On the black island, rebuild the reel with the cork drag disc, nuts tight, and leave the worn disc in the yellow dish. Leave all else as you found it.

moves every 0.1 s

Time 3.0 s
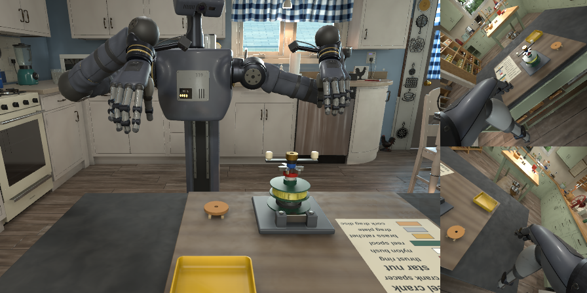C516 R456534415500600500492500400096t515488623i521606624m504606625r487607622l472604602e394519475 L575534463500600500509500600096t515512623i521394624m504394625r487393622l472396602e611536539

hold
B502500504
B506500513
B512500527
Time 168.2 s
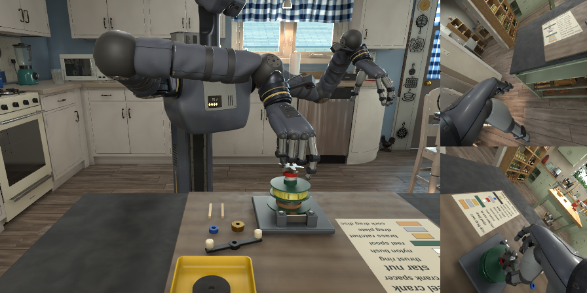C516 R541555396500600500537500407042t512509619i515587621m506544574r490540566l479539560e452499405 L625534501500600500450500586096t515512623i521394624m504394625r487393622l472396602e612537583

R524500485t502500500e521502502
R516500476t502501500e512502501
R507500481
hold
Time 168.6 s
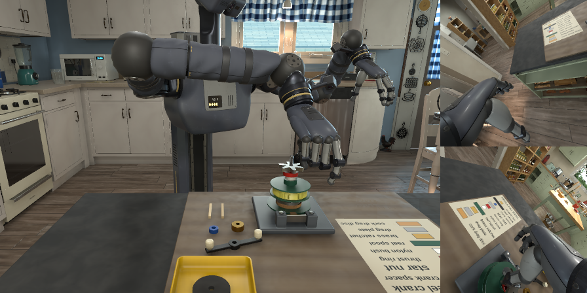C516 R549555389500600501537501407043t515508619i515587621m506544574r490540566l479539560e458500405 L625534501500600500450500586096t515512623i521394624m504394625r487393622l472396602e612537583

Rt500502499
hold
R498500498t499502500
R491500489
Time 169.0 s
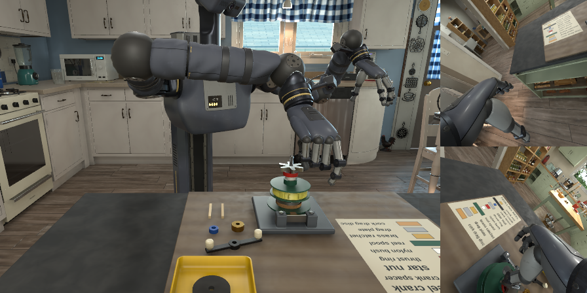C516 R548555389500600500537500407042t515509618i515587621m506544574r490540566l479539560e458500405 L625534501500600500450500586096t515512623i521394624m504394625r487393622l472396602e612537583

R482500481
R474500487
R470501500t498501499
R476500515t497500499
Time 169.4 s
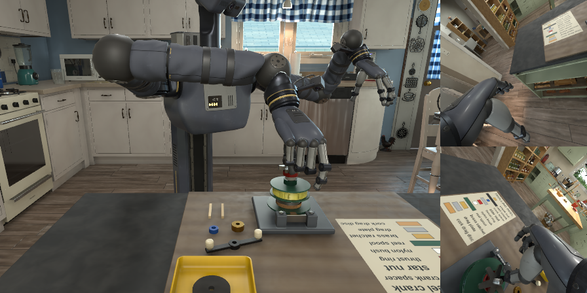C516 R538556384500600500537500407040t515511618i515587621m506544574r490540566l479539560e448501404 L625534500500600500450500586096t515512623i521394624m504394625r487393622l472396602e612537583

R486500526t497499500e489495501
R502500529e504495501
R516501525t500497500e519496501
R526501513t501497500
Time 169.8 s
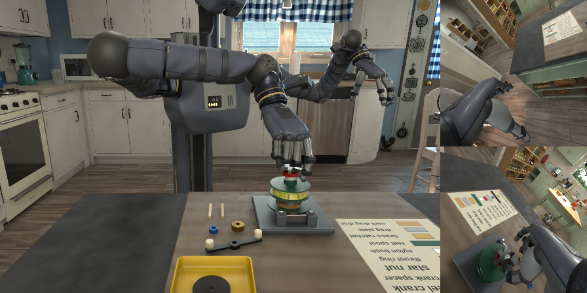C516 R538556395500600500537500407039t511511618i515587621m506544574r490540566l479539560e449499404 L625534501500600500450500586096t515512623i521394624m504394625r487393622l472396602e612537583

R529500500
R524500485t503499500
R514500474t503501500
R498500470t501502500
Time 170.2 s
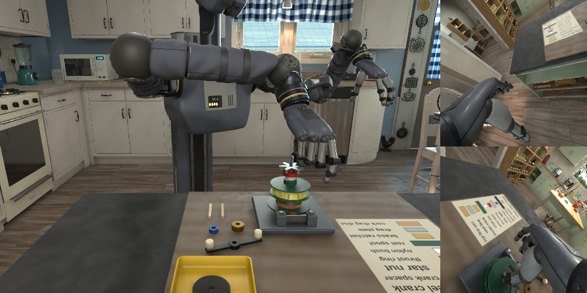C516 R548556390500600500537501407044t514507618i515587621m506544574r490540566l479539560e458500405 L625534501500600500450500586096t515512623i521394624m504394625r487393622l472396602e612537583

R484501474t500503500
R474500486t499503500e474498498
R470500501
R476500516
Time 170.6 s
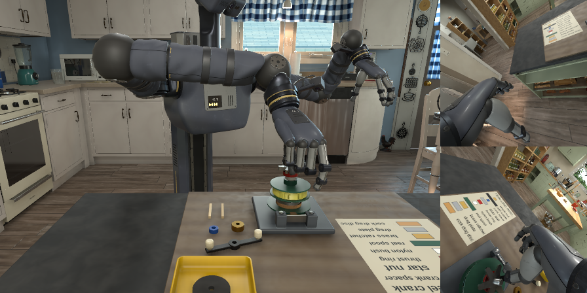C516 R538556384500600500537500407039t516511618i515587621m506544574r490540566l479539560e448500404 L625534500500600500450500586096t515512623i521394624m504394625r487393622l472396602e612537583

R486501525
R501500528t499498500
R515500525
R526500514t500497500e528496502
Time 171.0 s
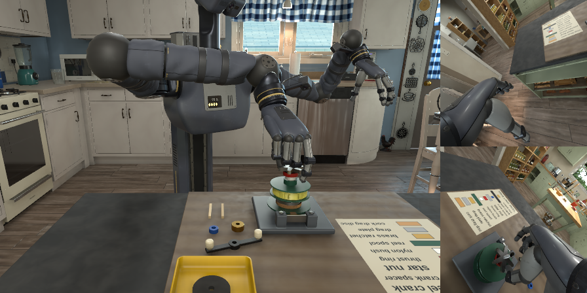C516 R538556395500600500537500407039t513511618i515587621m506544574r490540566l479539560e448500404 L625534500500600500450500586096t515512623i521394624m504394625r487393622l472396602e612537583

R530500502
R524500491
R515500485t504501500
R507500487
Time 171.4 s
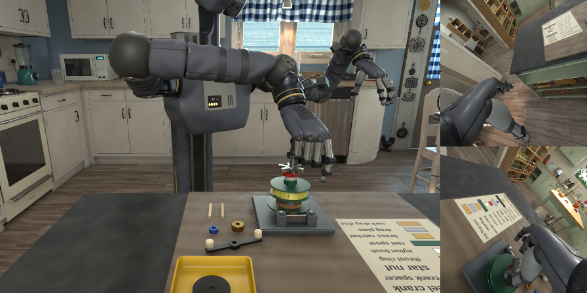C516 R547556394499600501537501407047t510504619i515587621m506544574r490540566l479539560e457500405 L625534501500600500450500586096t515512623i521394624m504394625r487393622l472396602e612537583

R504500492t505507499
Rt505508499
hold
hold
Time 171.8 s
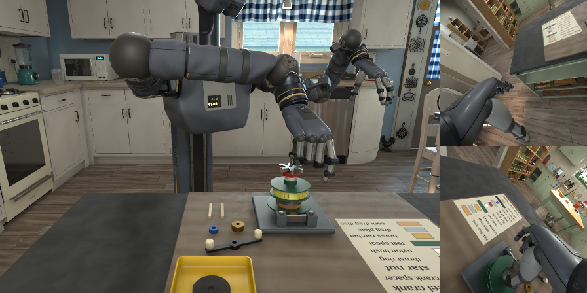C516 R547556393500600501537501407048t511503619i515587621m506544574r490540566l479539560e458500405 L625534501500600500450500586096t515512623i521394624m504394625r487393622l472396602e612537583

R499500500
R497497504
R498484503t502506499
R498471500t501503499i500496494
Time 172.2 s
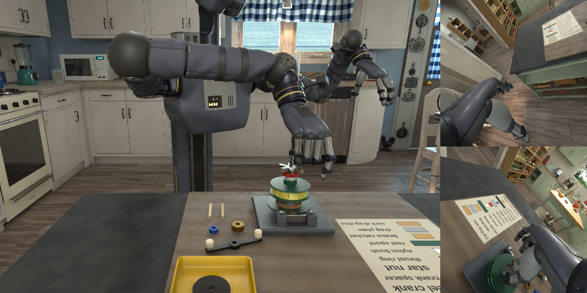C516 R546553395500600500537500407042t515509619i515587621m506544574r490540566l479539560e457499405 L625534500500600500450500586096t515512623i521394624m504394625r487393622l472396602e612537583

R492468498500499500500t500499500i501488487e490483503
R484473496500498499500t500497500i501488488
R469485492500498499500i501490493
R455498488501497499500t500501499i499503501
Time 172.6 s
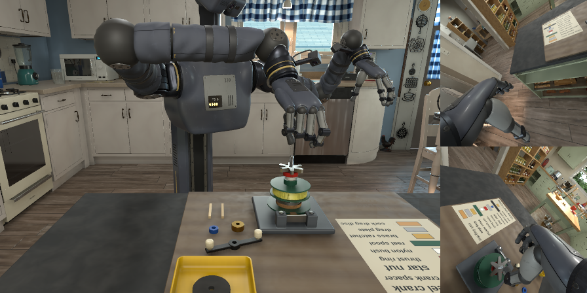C516 R539542393501600500539500408037t515507618i516574608m506544574r490540566l479539560e448494405 L625534501500600500450500586096t515512623i521394624m504394625r487393622l472396602e612537583

R449510486501497499500t500509494i500499499m500500499r500500499l500500499
R449518486501498499500t501507491i501495500m500499500r500500501l501500500e445515504
R452524487501498499500t501511490i501493499r500500501e447516508
R455528488501497499500t501508494m500500501e450519511
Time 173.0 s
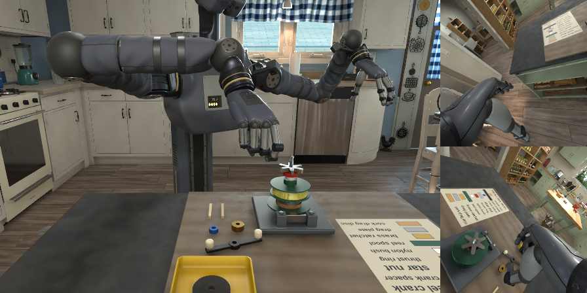C516 R517549387503600501542500409025t516516610i517570608m506543574r490540566l479539560e424500407 L625534500500600500450500586096t515512623i521394624m504394625r487393622l472396602e612537583

R458534490501497499500t501508497e454521513
R461539490500498499500t500499499i500498499r500500499e461521514
R468544491500498499500t500501499i501494498m500500497r500500497l500501498e468520513
R476545494501497499500t501501500i500501500m500500499r500500499l499500500
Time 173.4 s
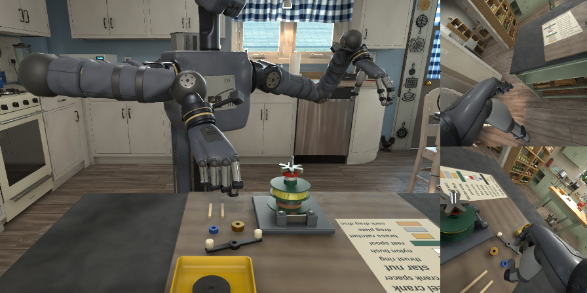C516 R500566383505600502546500411019t516521607i517567607m506544574r490540565l479539559e406510413 L625534501500600500450500586096t515512623i521394624m504394625r487393622l472396602e612537583

R487535497501497499500i500502501r500500501
R495523498500498499500t501502500m500500502l500500501
R499512499500499499500i500501500m500500501
R499506500
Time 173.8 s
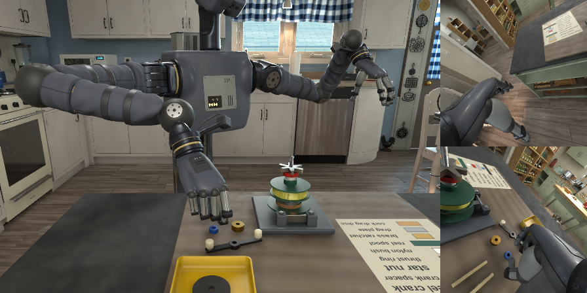C516 R497577382506600503549500413017t517524607i517569608m506543574r490540566l478539560e403514415 L625534500500600500450500586096t515512623i521394624m504394625r487393622l472396602e612537583

hold
R500500500
hold
hold
R500510500
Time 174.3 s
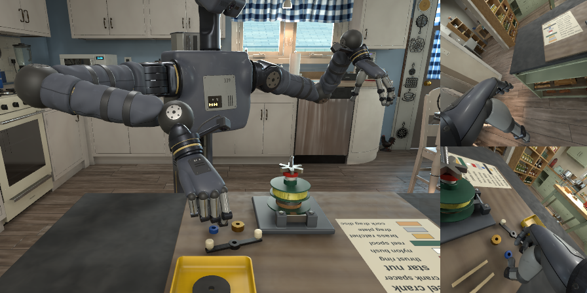C516 R497578382506600503549500413017t517525607i517569608m506543574r490540566l479539560e403515415 L625534501500600500450500586096t515512623i521394624m504394625r487393622l472396602e612537583

R500519500t500504500i500496500
R500515500t500505500i500495500
R500506500i500495500
Ri500495500
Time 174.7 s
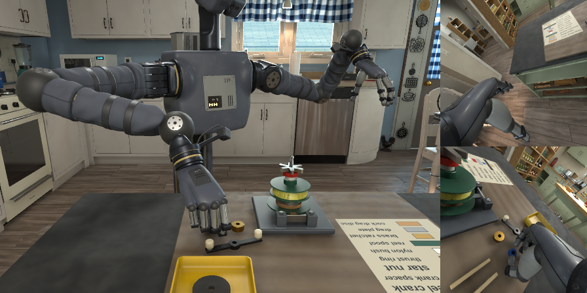C516 R497584382506600503549500413010t517529607i518565608m506543574r490540566l479539560e403517414 L625534500500600500450500586096t515512623i521394624m504394625r487393622l472396602e612537583

Rt500502500i501495500
R500499500t500502500i501495500
R500498500t500503500i501495500
Ri500497500
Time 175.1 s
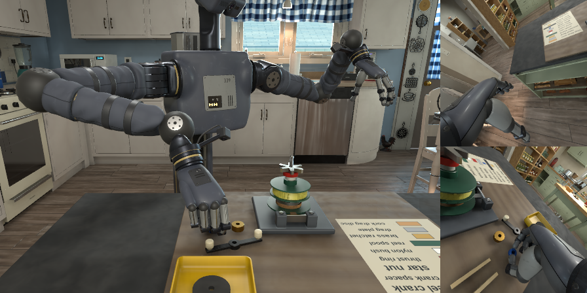C516 R497583382506600503549500413006t517531607i518560608m506543574r490540566l479539560e403517414 L625534500500600500450500586096t515512623i521394624m504394625r487393622l472396602e612537583

Rt500501498i500498498r500500499
Rt501504497i501496497m500500497r500500497l500500498
Rt501506496i501494496l501500497
R500499500m500500497r500500497
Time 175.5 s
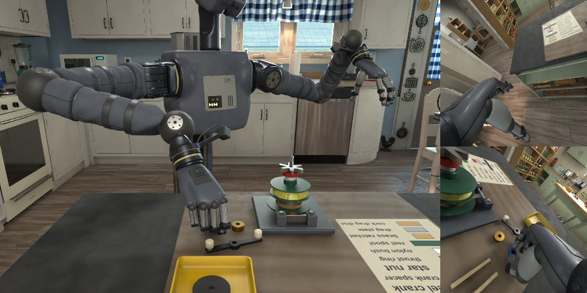C516 R497583382506600503549500413006t518531606i518560608m506544573r490540565l478539558e403517414 L625534501500600500450500586096t515512623i521394624m504394625r487393622l472396602e612537583

R500490500t499506497i501492496m500500497r500500497l501501497
R501479501500501500500m500500497r500500497
R505465503500502500500m500500497r500500497l500500498e503486499
R511453505500502500500m500500497r500500497l500500498e507481497
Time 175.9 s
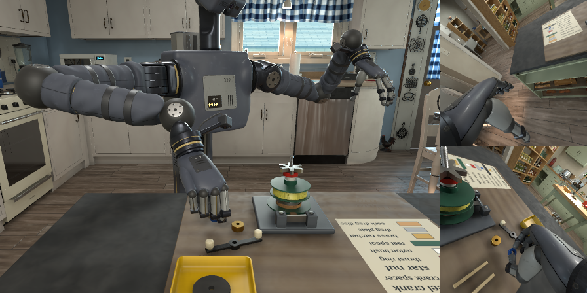C516 R498574382506600503548500412005t518532607i518560608m507544568r490540561l479540555e403513414 L625534500500600500450500586096t515512623i521394624m504394625r487393622l472396602e612536583

R520450508500502500500e515479493
R527453511500503501500m500500497r500501497l500501498
R534458514500503501500
R538464516500503500500
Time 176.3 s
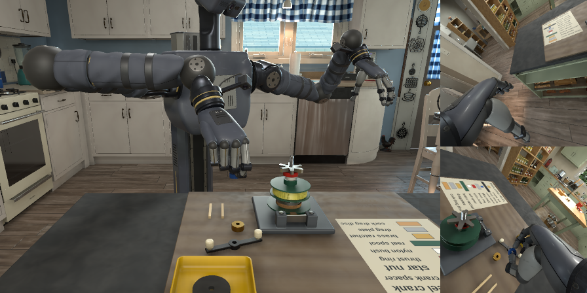C516 R509554387506600503544500410005t518532607i518560608m507544565r490541557l478541552e413504410 L625534501500600500450500586096t515512623i521394624m504394625r487393622l472396602e612537583

R543471518500503500500m500501498r500501499l500501499
R546477519500503500500e550480490
R547486520e551481494
R545494519500502500500r499501499
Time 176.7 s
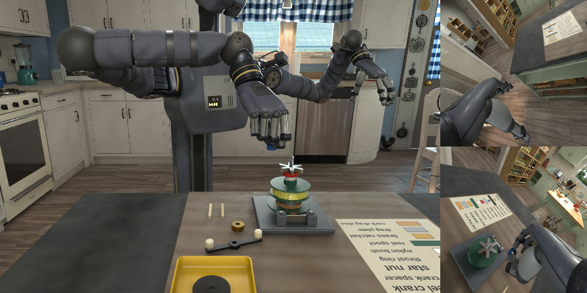C516 R528544395506600502541500409006t518532607i518560608m507545563r490542557l478542551e434496406 L625534501500600500450500586096t515512623i521394624m504394625r487393622l472396602e612537583

R531504513500503500500
R516509506500503499500
R505508502
R501504501
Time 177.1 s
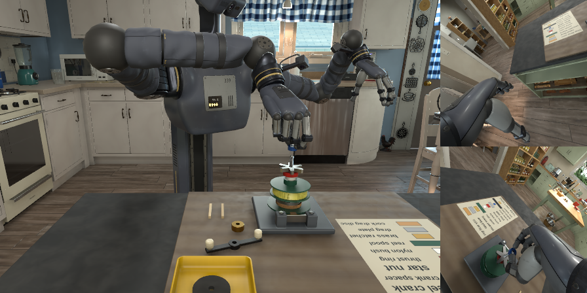C516 R538546399506600502537500407006t518532607i518560608m507545563r490542556l478542551e445496405 L625534501500600500450500586096t515512623i521394624m504394625r487393622l472396602e612537583

hold
hold
R500500500
hold
R500501500
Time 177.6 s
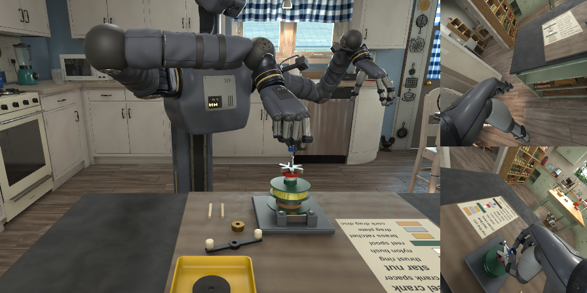C516 R538546399507600502537500407006t518532607i518560608m507545563r490542556l478542551e445496405 L625534501500600500450500586096t515512623i521394624m504394625r487393622l472396602e612537583

R500505500
R500511499
R499516499
R499517500
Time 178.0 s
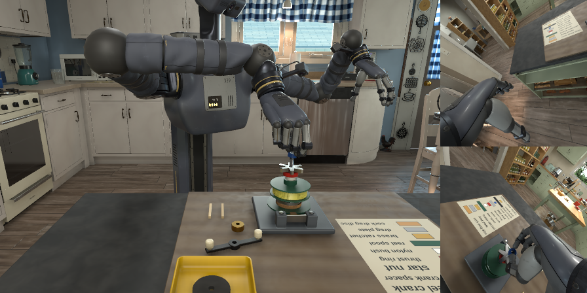C516 R538551399506600502537500407006t518532607i518560608m507545563r490542556l478542551e445498404 L625534501500600500450500586096t515512623i521394624m504394625r487393622l472396602e612537583

R500513500
R501507500t499504498i501494497r500501500
Rt500501499i501498499
Rt500499500i500501500r500499500
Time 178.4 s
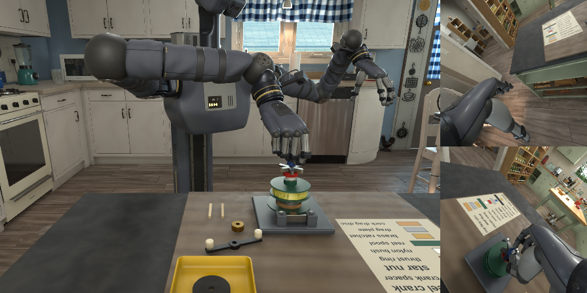C516 R538554399507600502537500407006t517532607i518560608m507545563r490543556l478542551e446500404 L625534501500600500450500586096t515512623i521394624m504394625r487393622l472396602e612537583

Rt501497500i500502500r500499500
Rt500496500i499504500
Rt500495500i499507500m500499504r500499502l500499501
Rm500499507r500499506l500500503
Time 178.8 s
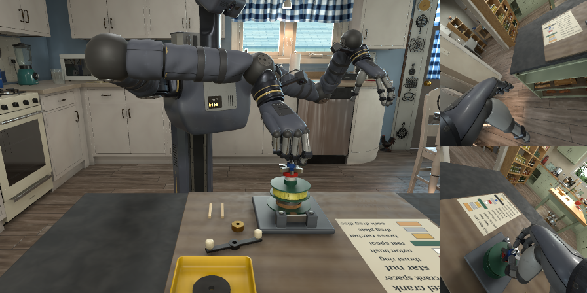C516 R538554399507600502537500407012t517528607i518564608m507544564r490541557l478541552e446500404 L625534501500600500450500586096t515512623i521394624m504394625r487393622l472396602e612537583

Rm500499507l500499504
R500497500t500498500i500503500m500500506
R500488500m500500504r500500502l501498504e500491502
R498480499m500500503r500500502
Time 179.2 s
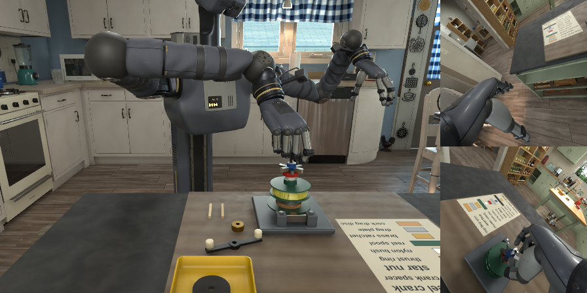C516 R538552399507600502537500407017t517525607i517569608m507543572r490541562l478540556e446499404 L625534500500600500450500586096t515512623i521394624m504394625r487393622l472396602e612537583

R493485494500501501500r500500502l501499503
R486496487r500500502
R476508478500501501500r500500502
R468516470499501502500l500500501
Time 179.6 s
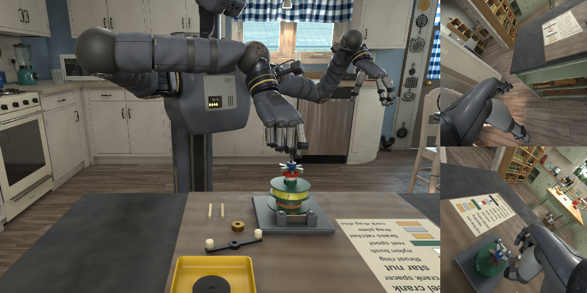C516 R532550393505600502536500407017t517524607i517570608m507543574r490540565l479539559e439498405 L625534501500600500450500586096t515512623i521394624m504394625r487393622l472396602e612537583

R466520467e468511502
R466522468500501501500e470512503
R467525470499501501500e472514504
R469529471499501502500e476515504
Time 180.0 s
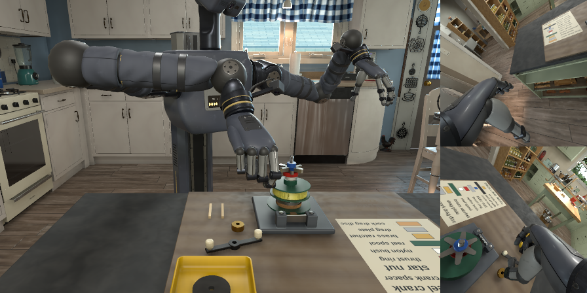C516 R517559379503600501535500406017t517524607i517570608m507543574r490541566l478539560e426504406 L625534501500600500450500586096t515512623i521394624m504394625r487393622l472396602e612537583

R472532473e480514504
R476533477499502501500
R484528486499502502500
R493519494
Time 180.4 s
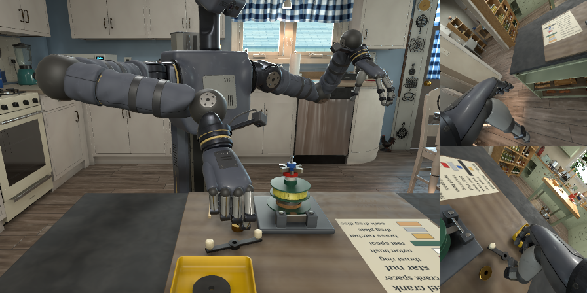C516 R507573370500600500533500406017t517524607i517570608m507543574r490541566l478539560e419510407 L625534500500600500450500586096t515512623i521394624m504394625r487393622l472396602e612537583

R499510498
R500505500
hold
hold
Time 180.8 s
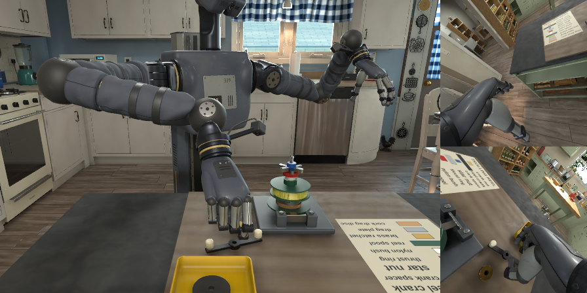C516 R506576369500600500533500406017t517524607i517570608m507543574r490541566l478539560e419511407 L625534501500600500450500586096t515512623i521394624m504394625r487393622l472396602e612537583

hold
R500507500
R500515500
R500517500
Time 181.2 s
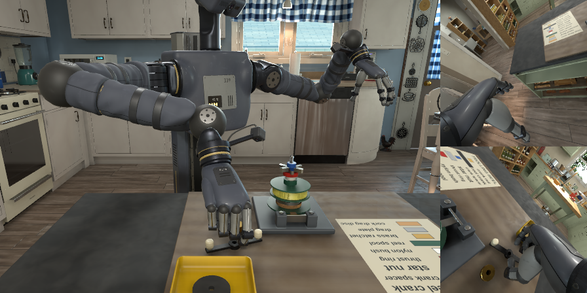C516 R506580369500600500533500406017t517524607i517570608m507543574r490541566l478539560e420513407 L625534501500600500450500586096t515512623i521394624m504394625r487393622l472396602e612537583

R500514501t500504500i500495500
R500509501t500505500
Ri500494500
R500501500i501494500
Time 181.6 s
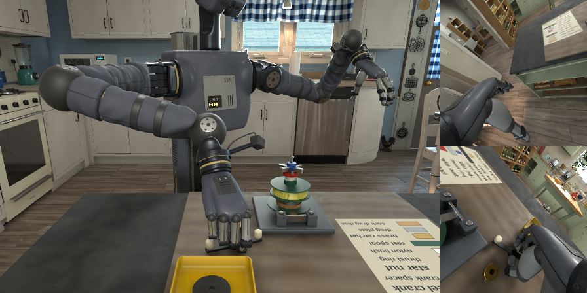C516 R506584369500600500533500406010t517529607i518564608m507543574r490541566l478539560e420515407 L625534501500600500450500586096t515512623i521394624m504394625r487393622l472396602e612537583

R500500500t500502500i501494500
R500499500i501494500
R500498500t500499499i500499499
Rt500502498i500497498m500500499r500500499l500500499
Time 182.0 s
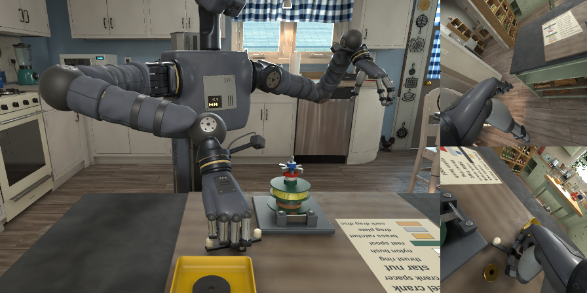C516 R506583369500600500533500406009t517528607i518560608m507543574r490541566l478539560e420515407 L625534501500600500450500586096t515512623i521394624m504394625r487393622l472396602e612537583

Rt501505497i501496497m500500497r500500497l501500497
Rt501506498i501494497
Rm500500497r500500497l501501497
R500498500t500506497i501492496m500500497r500500497l501501497
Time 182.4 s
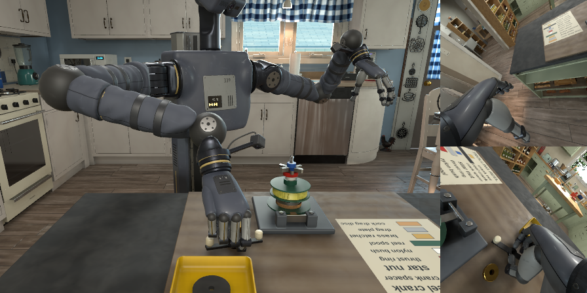C516 R506583369500600500533500406008t518530607i518561608m507543570r490540562l479540556e420515407 L625534501500600500450500586096t515512623i521394624m504394625r487393622l472396602e612537583

R500490500500501500500m500500497
R501480501500503500500m500500497r500500497l500500498
R504465504500505500500e503483500
R508454508500506500500m500500497r500501497l500500498e509478499
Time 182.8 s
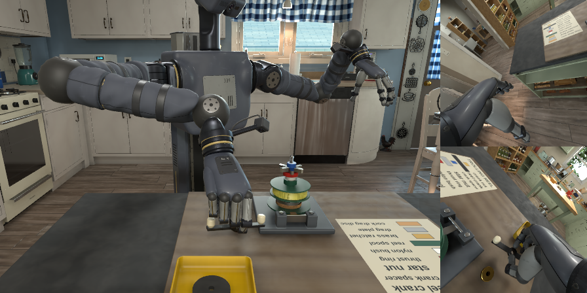C516 R507572370500600500528500404008t518530607i518561608m507543567r490540559l479540554e421511407 L625534500500600500450500586096t515512623i521394624m504394625r487393622l472396602e612537583

R514450514500507500500e515477498
R520453519500507501500t499506496m500500497r500501498l500501498e521478497
R525459524500507501500e528477497
R530464528500507500500e534477498
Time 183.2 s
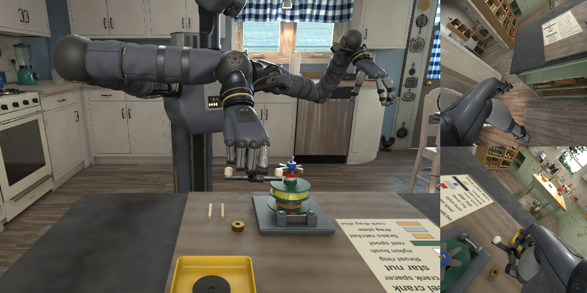C516 R517552379500600500517500401007t518530607i518561608m507543564r490541557l478541551e429501406 L625534500500600500450500586096t515512623i521394624m504394625r487393622l472396602e612537583

R533469531500507500500m500501499r500501499l500501499
R535476533501507500500
R536486534501507500500
R534495533500507500500e546490504
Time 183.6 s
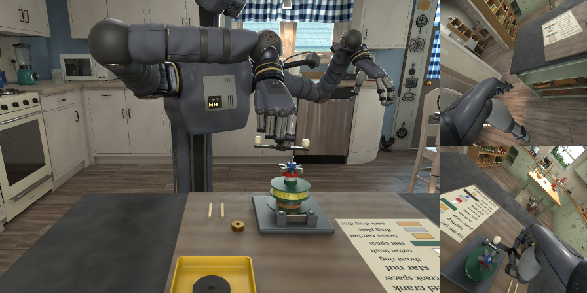C516 R532543394500600500506500400008t518530607i518561608m507544563r490542556l478542551e448494406 L625534501500600500450500586096t515512623i521394624m504394625r487393622l472396602e612537583

R524504523500507500500e535495504
R512508511500506500500
R504508504
R501505501500501500500
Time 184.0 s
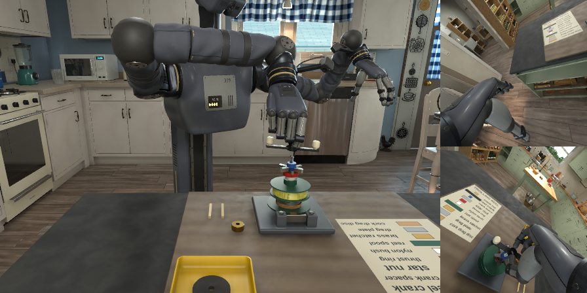C516 R537546399500600500499500400008t518530607i518561608m507544563r490542556l478542551e458493407 L625534500500600500450500586096t515512623i521394624m504394625r487393622l472396602e612537583

R500502501
hold
hold
hold
R500502499
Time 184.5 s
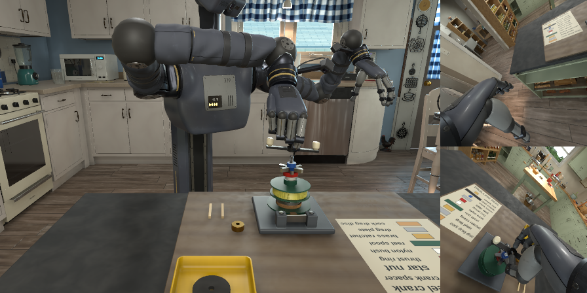C516 R537546399500600500499500400008t518530607i518561608m507544563r490542556l478542551e459493407 L625534501500600500450500586096t515512623i521394624m504394625r487393622l472396602e612537583

R501506500
R501509500
R500510500
R499510500
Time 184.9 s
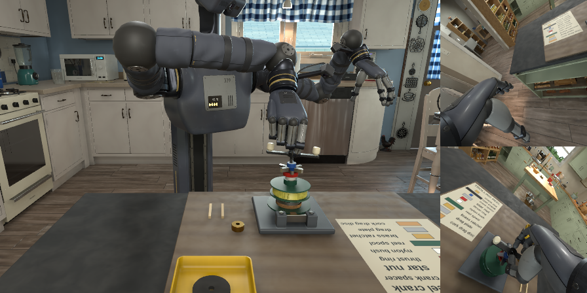C516 R538550399500600500499500400008t518530607i518561609m507544563r490542556l478542551e459495406 L625534501500600500450500586096t515512623i521394624m504394625r487393622l472396602e612537583

R499509500t499504497i501494497
Rt500501499i501498499
Rt500499500i500501500
R500499500t500497500i500502500
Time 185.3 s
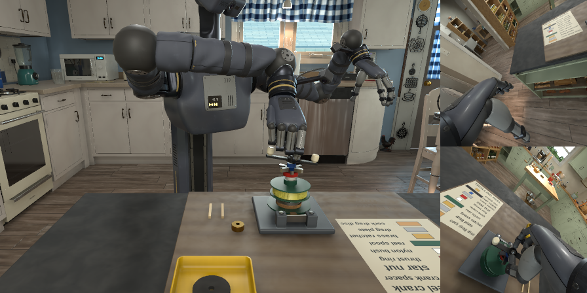C516 R538552399500600500499500400008t518530607i518562609m507544563r490542556l478542551e459496406 L625534501500600500450500586096t515512623i521394624m504394625r487393622l472396602e612537583

Rt500496501i499504500
R500499500t500495500i499507500m500499504r500499502l500499501
Rt499497499i499505499m500499507r500498506l501498505
Rm500499508l500499504
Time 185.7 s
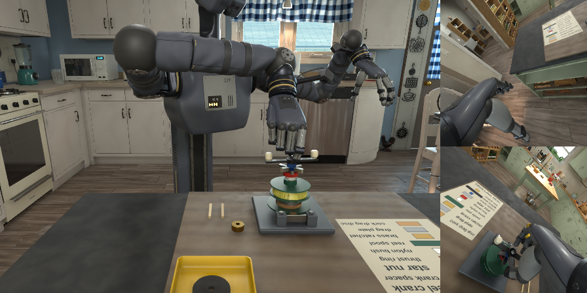C516 R538552399500600500499500400016t517525607i517568608m507543567r490541558l478540552e459496406 L625534501500600500450500586096t515512623i521394624m504394625r487393622l472396602e612537583

R500497500t500500499m500500506l500500504
R500484500t500501500m500500504r500500502l500499504
R500472500r500500502l501499504
R500479500m500500502r500500502
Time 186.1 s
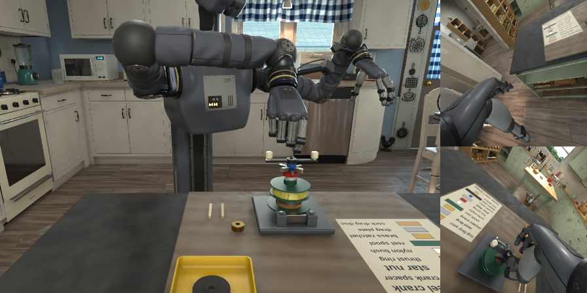C516 R538546399500600500499500400016t517525606i517568608m507543573r490540563l478539558e459493407 L625534500500600500450500586096t515512623i521394624m504394625r487393622l472396602e612537583

Rr500500502e500493502
R500500500r500500502l500500501
hold
hold
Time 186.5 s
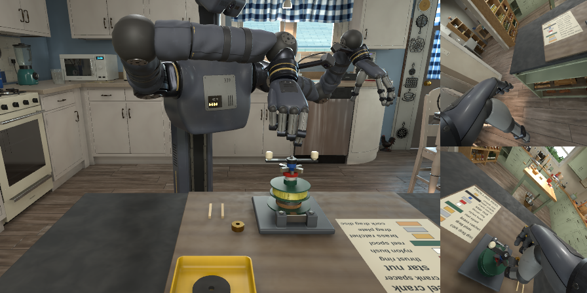C516 R538544399500600500499500400015t517526607i517568608m507543574r490540566l479539560e459492407 L625534500500600500450500586096t515512623i521394624m504394625r487393622l472396602e612537583

Rt501497504i500504506m499500504
Rt501488513i500515515m498505522
Rt500475517i502528516m498522541
Rt500469512i506528510m501555544
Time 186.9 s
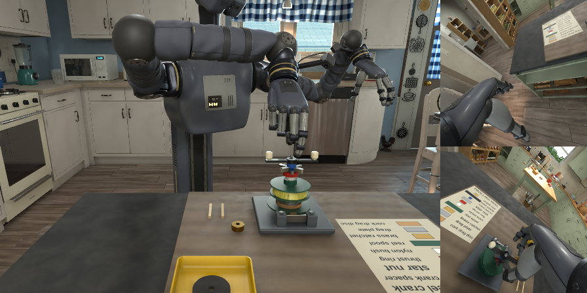C516 R538544399500600500499500400051t518507623i518592625m505554608r490540566l479539560e459492407 L625534501500600500450500586096t515512623i521394624m504394625r487393622l472396602e612537583

Rt499474504i503519502m501553528
Rt498487499i504508499m501536508
Rt498495499m501517500
hold
